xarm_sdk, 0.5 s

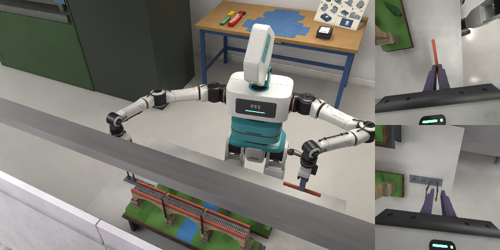R 460 -641 178, 3 -1 -100, -18 -98 0, 21. L 395 280 143, 0 0 -100, -98 18 -1, 7. Base. Camera 1513 180 1444, -71 -29 -64, -32 94 -8
right.set_servo_cartesian([460.2, -640.5, 178.1, 179.9, -1.6, -10.4])
right.set_gripper_position(142)
left.set_servo_cartesian([395.1, 280.4, 142.5, -179.7, -0.1, -100.3])
left.set_gripper_position(50)
base.move(0.0, 0.0, 0.0)

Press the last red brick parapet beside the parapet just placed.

right.set_servo_cartesian([460.5, -640.7, 177.8, 180.0, -1.6, -10.4])
left.set_servo_cartesian([455.8, 192.7, 201.9, -179.9, 0.0, -100.3])
left.set_gripper_position(3)
base.move(0.0, 0.1, 0.0)
